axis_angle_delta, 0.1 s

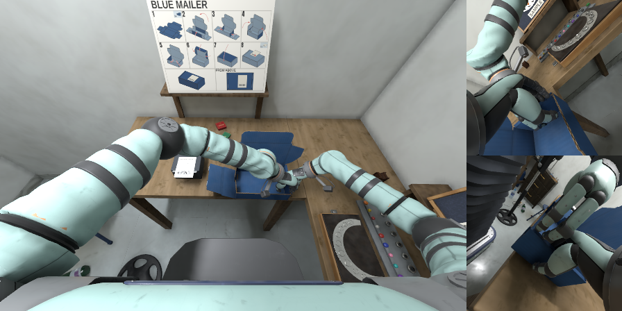R 393 -224 27, 0 7 -100, 8 99 7, 11, tips 13 25 105, 18 48 106, 3 50 106. L 350 -200 76, 0 -8 -100, -4 100 -8, 30, tips 13 -18 105, 18 -59 106, 4 -62 105. Base. Head 0 52. Camera 81 -1 662, 59 0 -80, 0 -100 0

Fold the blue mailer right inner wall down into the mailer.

right position: 0.0 -0.1 -0.2; rotation: -0.10 0.97 -0.20 0.1; gripper: 0.1; thumb: 0.2 2.3 -1.0; index: -0.1 -1.4 -0.8; middle: 0.1 -0.7 -0.4
left position: 0.0 0.1 -0.2; rotation: 0.99 -0.10 0.08 0.9; gripper: 3.1; thumb: 0.0 0.0 0.0; index: 0.0 0.0 0.1; middle: 0.0 -0.3 0.1
